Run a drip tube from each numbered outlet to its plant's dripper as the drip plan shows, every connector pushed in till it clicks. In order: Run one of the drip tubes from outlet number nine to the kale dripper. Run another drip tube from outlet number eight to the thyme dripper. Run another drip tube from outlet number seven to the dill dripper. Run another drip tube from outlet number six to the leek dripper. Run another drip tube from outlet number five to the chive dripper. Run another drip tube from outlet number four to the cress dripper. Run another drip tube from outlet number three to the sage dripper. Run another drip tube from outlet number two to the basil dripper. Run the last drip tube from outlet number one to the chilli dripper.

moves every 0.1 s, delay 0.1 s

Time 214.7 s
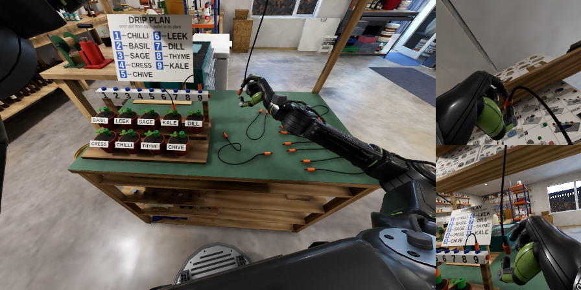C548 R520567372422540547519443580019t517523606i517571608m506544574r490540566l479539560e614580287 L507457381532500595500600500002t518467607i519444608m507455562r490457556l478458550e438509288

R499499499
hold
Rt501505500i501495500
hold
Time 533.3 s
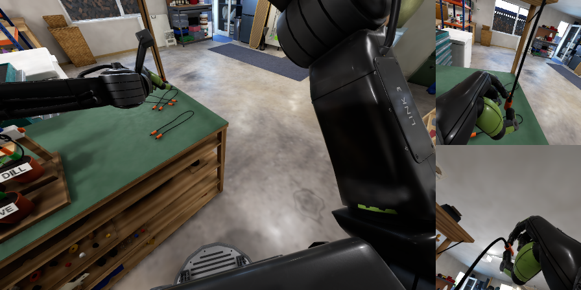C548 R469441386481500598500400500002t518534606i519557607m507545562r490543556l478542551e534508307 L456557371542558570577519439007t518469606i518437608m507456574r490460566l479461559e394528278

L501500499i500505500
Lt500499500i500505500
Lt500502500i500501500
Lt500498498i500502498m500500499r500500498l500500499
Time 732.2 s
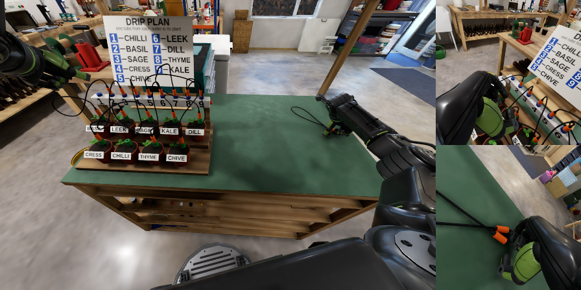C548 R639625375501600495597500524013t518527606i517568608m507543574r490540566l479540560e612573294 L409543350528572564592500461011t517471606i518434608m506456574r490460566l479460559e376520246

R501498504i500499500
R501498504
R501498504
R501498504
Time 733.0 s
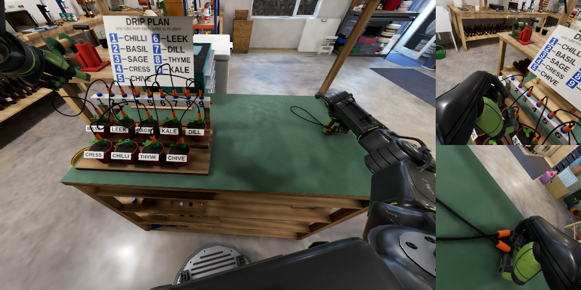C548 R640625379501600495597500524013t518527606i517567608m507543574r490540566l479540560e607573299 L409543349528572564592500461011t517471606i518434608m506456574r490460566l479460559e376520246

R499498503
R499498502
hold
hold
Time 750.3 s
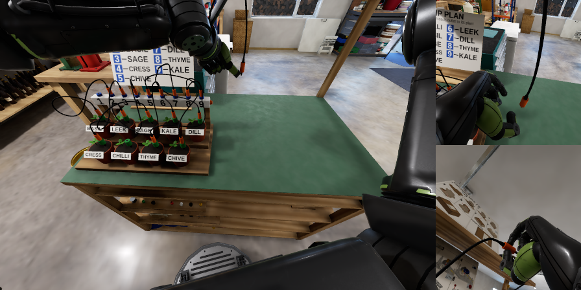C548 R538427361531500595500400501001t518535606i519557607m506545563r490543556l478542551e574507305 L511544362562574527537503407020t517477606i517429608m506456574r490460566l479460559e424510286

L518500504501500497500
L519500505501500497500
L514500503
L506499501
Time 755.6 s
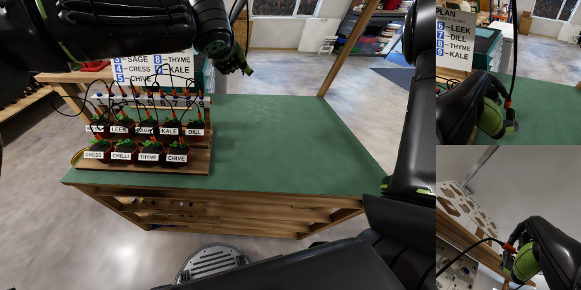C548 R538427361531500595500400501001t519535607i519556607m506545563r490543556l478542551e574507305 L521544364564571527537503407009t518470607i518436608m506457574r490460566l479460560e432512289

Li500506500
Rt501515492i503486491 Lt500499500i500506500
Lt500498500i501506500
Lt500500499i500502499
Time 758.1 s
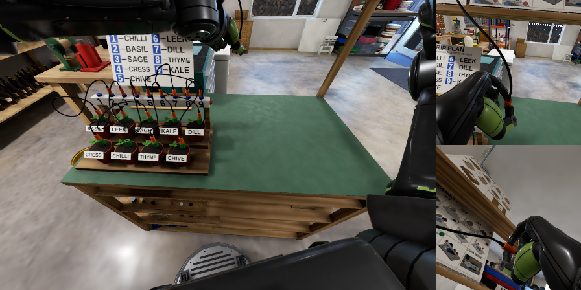C548 R551462362526527593503404527002t518534607i519557607m506545563r490543556l478542551e593524306 L513526364559566547532534412002t518466606i519443609m506455563r490457556l478459551e425504282

R519530501482497503500 L487467497517501504500m500500502e490492489
R518530500482497503500 L488467497516501505500i501505497r500501501e491492489
R516530499482497502500 L489466497516502505500e491494491
R514531499482497502500 L491467498516502505500e492497493
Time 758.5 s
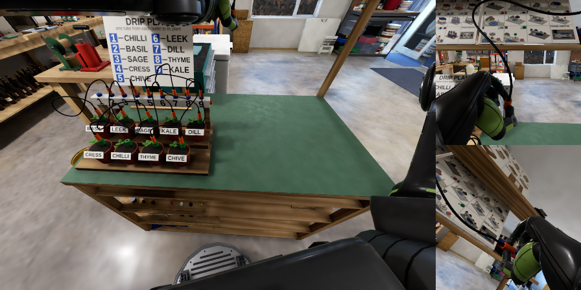C548 R559477362520552583505415552002t518534607i519557607m506545563r490543556l478542551e600528303 L508511364556557561527557422002t518466606i519443608m506455565r490458557l478459552e421501277

R511533499482498503500 L493467499516502504500e495498496
R508535499482498503500 L497467500516502504500m500500499e498499498
R505537499482497502500 L500467501516501504500i501506497r500499499e502500501
R503539498482497502500 L504467501517501504500l501500499e505501503
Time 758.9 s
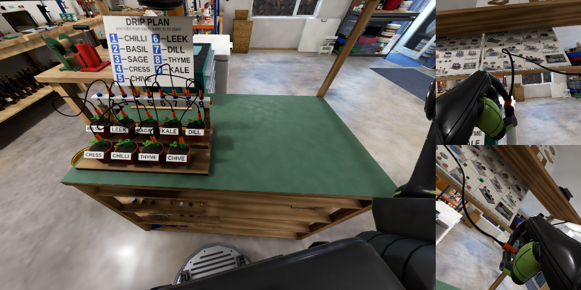C548 R563491362516570569506429571002t518534607i519557607m506545563r490543556l478542551e603530301 L506498364554546570521574436002t518466606i519443608m506455564r490458557l478459552e420500276

R500540497482497503500 L508467502517502505500t500497498m500500499e508501505
R496542496482497503500 L510468503516502505500t500496498i501507496e511502507
R493544496482497502500 L512468504516502504500e513504509
R492545496483497502500 L513468504517502504500t501495498i502508496e515505510
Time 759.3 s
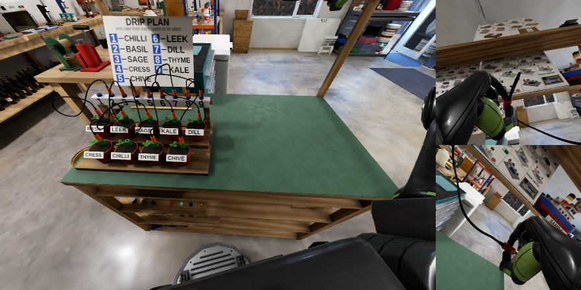C548 R562511360509587548505451587002t518534607i519557607m506545563r490543556l478542551e605535300 L510484366553532579514588455002t518466606i518443608m507455563r490457556l479459551e423500277

R492546496483497503500 L514467504517502504500t501494497i502509495
R492546496482498503500e504512499 L515467503516502504500t501493497r500500499
R491547496482497502500 L515467503516502504500
R491547496482497502500 L514467504517502504500
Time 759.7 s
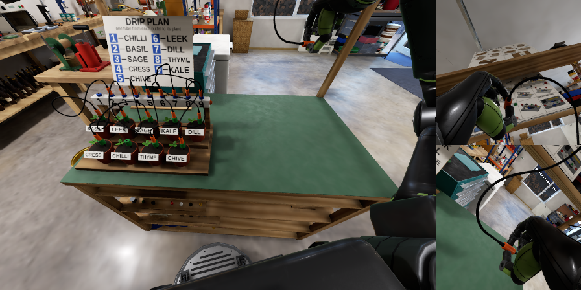C548 R559533358504597524503476597002t518534607i519557607m506545563r490543556l478542551e607541300 L517469369553516583506597478002t518466606i519444608m507455563r490457556l479459551e430502281

R491547496482497503500 L514467504517502504500e526512514
R492539497485498502500 L511473504514501503500e524510511
R495519497492499501500 L506485501508501502500
R497503497
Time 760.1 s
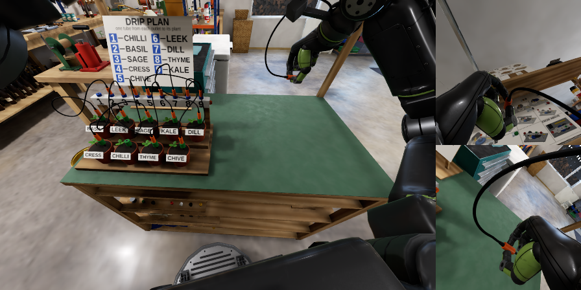C548 R555552356500600500500500600002t518534607i519557607m506545563r490543556l478542551e608548300 L523457371555501584499600499002t518466606i519444608m507455563r490457556l479459551e439506286

hold
L497499497500500499500
hold
R500499500
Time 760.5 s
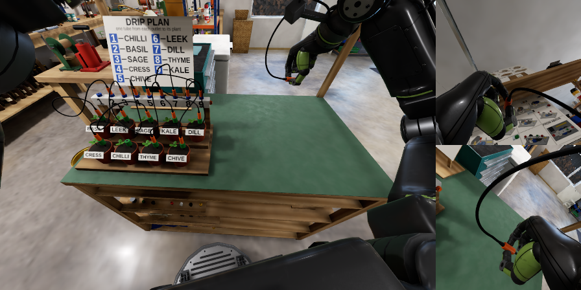C548 R555552356500600500499500600002t518534607i519557607m506545563r490543556l478542551e608548301 L523456371555500584499600500002t518466606i519444608m507455563r490457556l479459551e440507287

hold
Ri501494497
R499499499
hold
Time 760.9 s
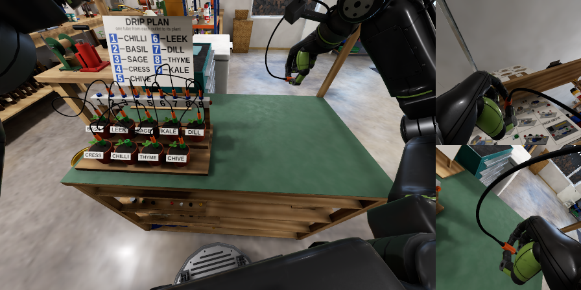C548 R555552356500600500500500600002t518534607i519557607m506545563r490543556l478542551e608548300 L523457371555500584500600500002t518466606i519444608m507455563r490457556l479459551e440507287

hold
Rt501507496
Rt500503499i500498499
Rt500499500i500501500
Rt500497501i500503500
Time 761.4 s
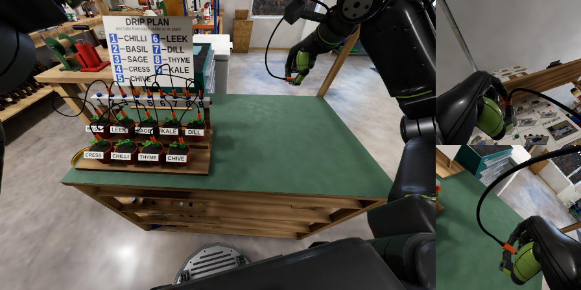C548 R555552356500600500500500600002t518534607i518558607m506545563r490543556l478542551e608548300 L523457371555500584500600500002t518466606i519444608m507455563r490457556l479459551e440507287

Rt500495501i500504500
Rt498488499i498513499m500499504r500500503l501498502
Rt498491499i498511500m500498507r500499504l500499502
Rt499495499m500498507r500498507l500498506
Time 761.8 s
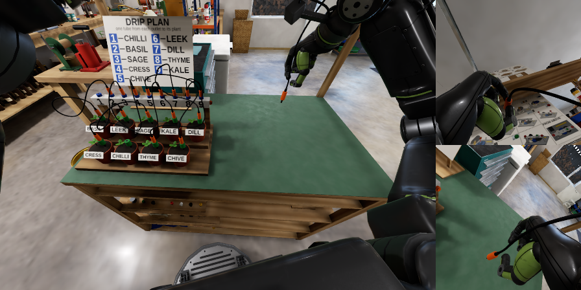C548 R555552356500600500500500600016t517524607i517567607m506544565r490542558l479541552e608548301 L523457371555500584500600500002t518466606i519444608m507455563r490457556l479459551e440507287

Rm500500506l500499504
Rm500500505r499501503
Rr500500502l500500502
Rr500500502
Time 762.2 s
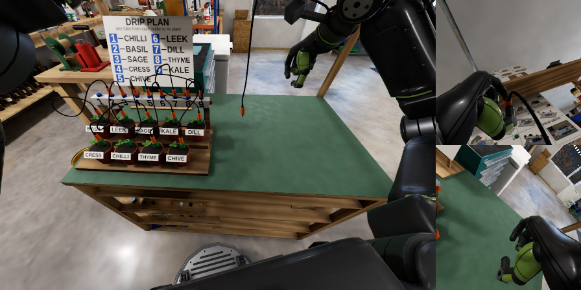C548 R555552356500600500500500600020t517522606i517571607m506543573r490541564l478540557e608548300 L523457371555500584500600500002t518466606i519444608m507455563r490457556l479459551e440507287

R500498499r500499502
R513498498500500503500l501500501
R528498498500500506500l501500501
R522504497500499511500
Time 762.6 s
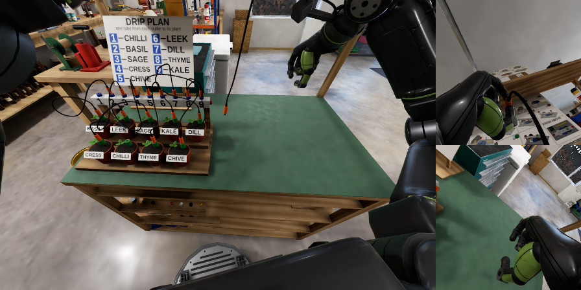C548 R560552356497600500499500600020t517522606i517571607m506543574r490540566l479539559e610549299 L523457371555500584500600500002t518466606i519444608m507455563r490457556l479459551e440507287

R504513497500499516500
R492519497500500519500
R489520497500499519500
R489520498499499519500
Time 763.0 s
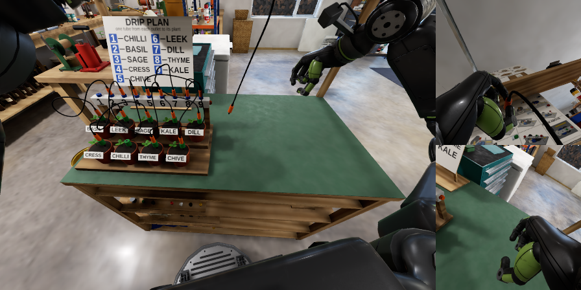C548 R559559356470595500498500600020t517522606i517571607m506543574r490540566l479540559e619555286 L523457371555500584500600500002t518466606i519444608m507455563r490457556l479459551e440507287

R489520498499500519500
R490520497500500519500
R490521497500499519500
R489521497499499520500
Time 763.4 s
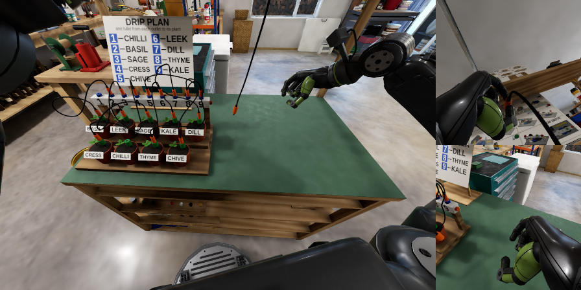C548 R554568355444583499497500600020t517522606i517571607m506543574r490540566l479540559e625556275 L523457371555500584500600500002t518466606i519444608m507455563r490457556l479459551e440507287

R489520497499499519500
R493513498500500512500
R497505499
R499499499500500501500
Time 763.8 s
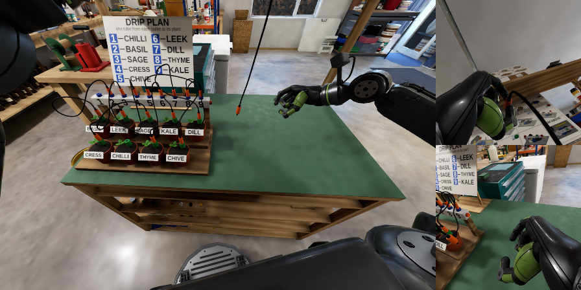C548 R551574355430571498497500600020t517522606i517571607m506543574r490540566l479540559e627555269 L523457371555500584500600500002t518466606i519444608m507455563r490457556l479459551e440507287

hold
R499499499
hold
hold
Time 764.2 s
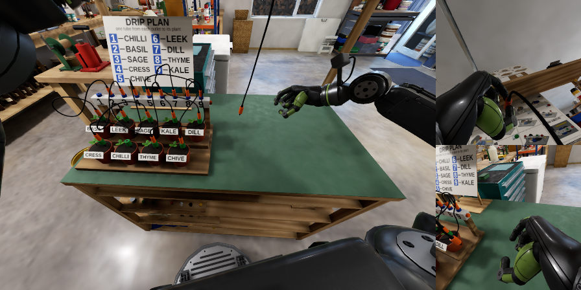C548 R551574355429571498497500600020t517522606i517571607m506543574r490540566l479540559e627555269 L523457371555500584500600500002t518466606i519444608m507455563r490457556l479459551e440507287

hold
hold
hold
hold
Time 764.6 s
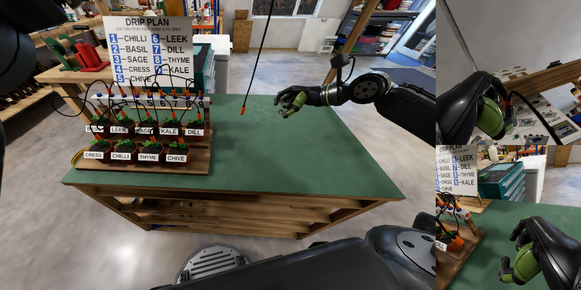C548 R551574355430571498497500600020t517522606i517571607m506543574r490540566l479540559e627555269 L523457371555500584500600500002t518466606i519444608m507455563r490457556l479459551e440507287

hold
hold
hold
hold
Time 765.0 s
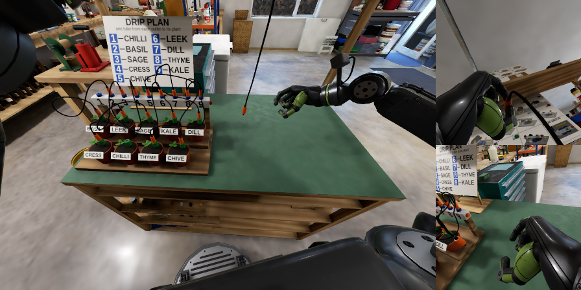C548 R551574355430571498497500600020t517522606i517571607m506543574r490540566l479540559e627555269 L523457371555500584500600500002t518466606i519444608m507455563r490457556l479459551e440507287

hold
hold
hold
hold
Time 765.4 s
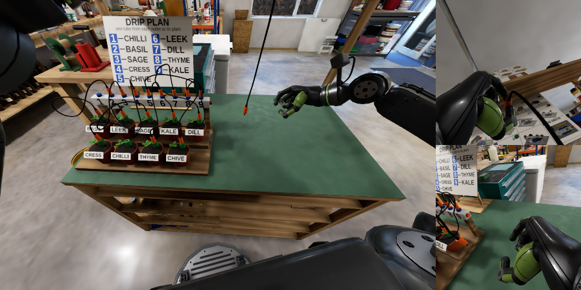C548 R551574355430571498497500600020t517522606i517571607m506543574r490540566l479540559e627555269 L523457371555500584500600500002t518466606i519444608m507455563r490457556l479459551e440507287

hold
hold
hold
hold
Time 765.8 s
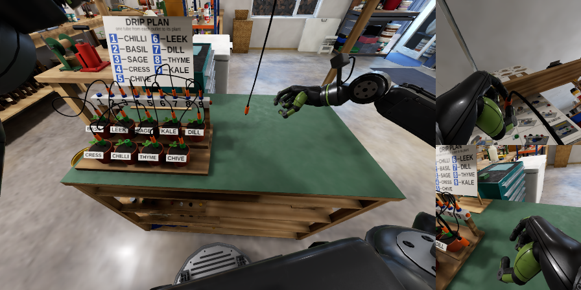C548 R551574355430571498497500600020t517522606i517571607m506543574r490540566l479540559e627555269 L523457371555500584500600500002t518466606i519444608m507455563r490457556l479459551e440507287

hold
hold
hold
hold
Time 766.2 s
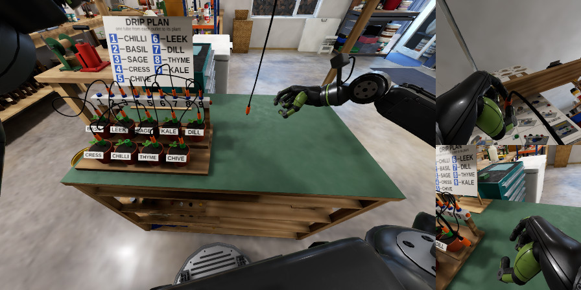C548 R551574355430571498497500600020t517522606i517571607m506543574r490540566l479540559e627555269 L523457371555500584500600500002t518466606i519444608m507455563r490457556l479459551e440507287

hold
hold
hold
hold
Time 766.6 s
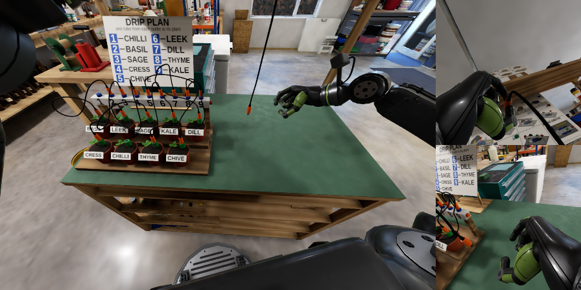C548 R551574355430571498497500600020t517522606i517571607m506543574r490540566l479540559e627555269 L523457371555500584500600500002t518466606i519444608m507455563r490457556l479459551e440507287

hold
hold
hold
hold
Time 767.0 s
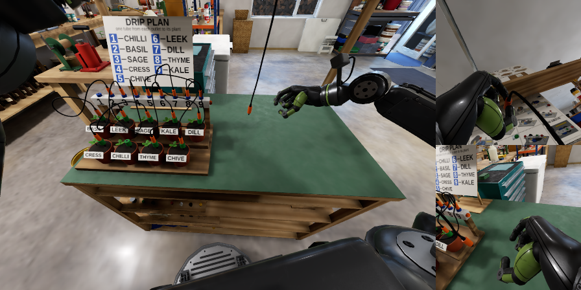C548 R551574355430571498497500600020t517522606i517571607m506543574r490540566l479540559e627555269 L523457371555500584500600500002t518466606i519444608m507455563r490457556l479459551e440507287

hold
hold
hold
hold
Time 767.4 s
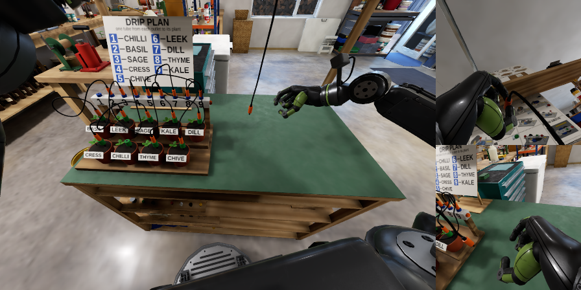C548 R551574355430571498497500600020t517522606i517571607m506543574r490540566l479540559e627555269 L523457371555500584500600500002t518466606i519444608m507455563r490457556l479459551e440507287

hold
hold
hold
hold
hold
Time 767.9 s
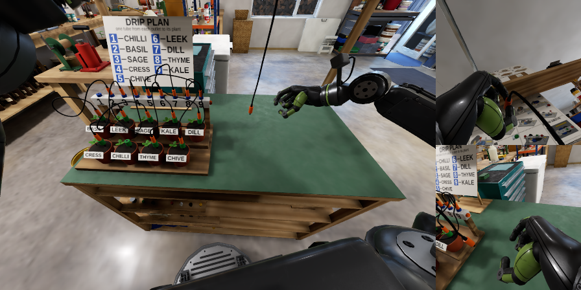C548 R551574355430571498497500600020t517522606i517571607m506543574r490540566l479540559e627555269 L523457371555500584500600500002t518466606i519444608m507455563r490457556l479459551e440507287

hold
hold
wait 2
R485497496505500499500
R471495494509500498500
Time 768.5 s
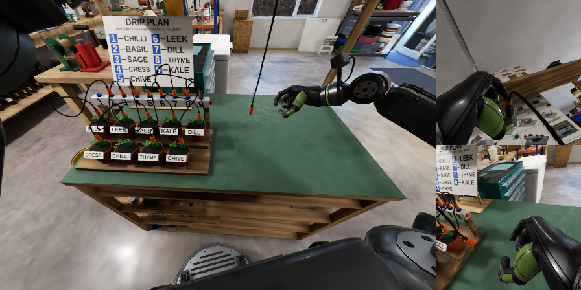C548 R548574355430571500497497600020t517522606i517571607m506543574r490540566l479540559e627556270 L523457371555500584500600500002t518466606i519444608m507455563r490457556l479459551e440507287

R465495493510500498500
R468495494509500499500
R480497496505500499500
R493498498
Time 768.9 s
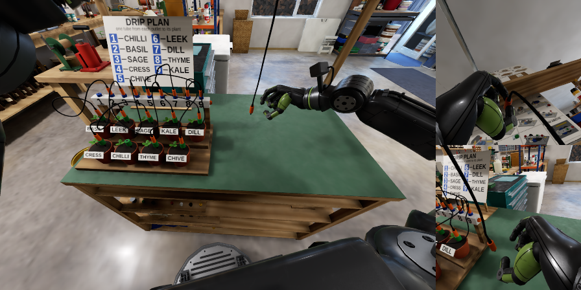C548 R537573353432573508496486599020t517522606i517571607m506543574r490540566l479540559e626558274 L523457371555500584500600500002t518466606i519444608m507455563r490457556l479459551e440507287

hold
hold
hold
hold
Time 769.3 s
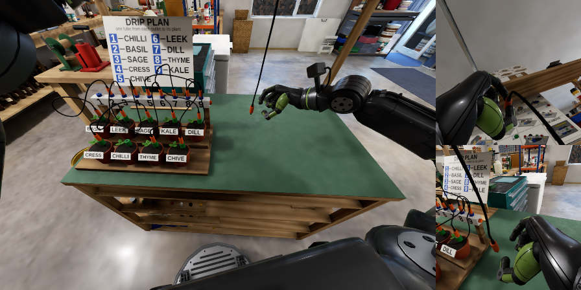C548 R536573353432573508496485599020t517522606i517571607m506543574r490540566l479540559e625559275 L523457371555500584500600500002t518466606i519444608m507455563r490457556l479459551e440507287

R498499498 Lt501494497i501509494
hold
hold
hold
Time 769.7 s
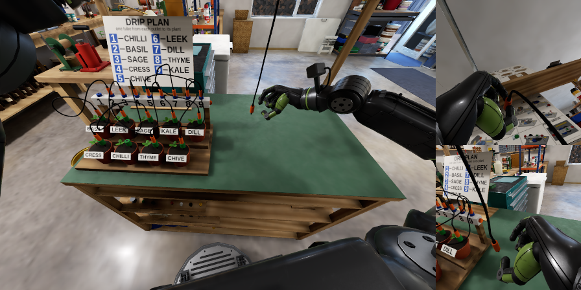C548 R536573353432573508496485599020t517522606i517571607m506543574r490540566l479540559e625559275 L523457371555500584500600500002t519466606i518444608m507455563r490457556l479459551e440507287

hold
hold
R490498499502500500500
R481499499e494504513
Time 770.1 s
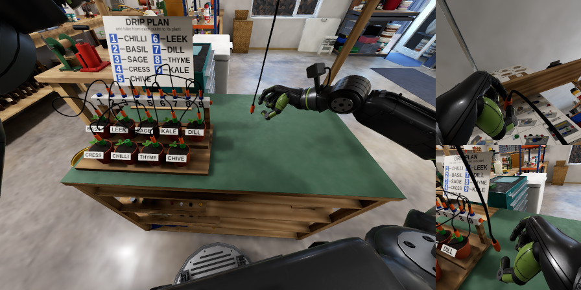C548 R536573353432573508496485599020t517522606i517571607m506543574r490540566l479540559e625559275 L523457371555500584500600500002t519466606i518444608m507455563r490457556l479459551e440507287

R481499499501500499500
R486498499
R493499498
hold
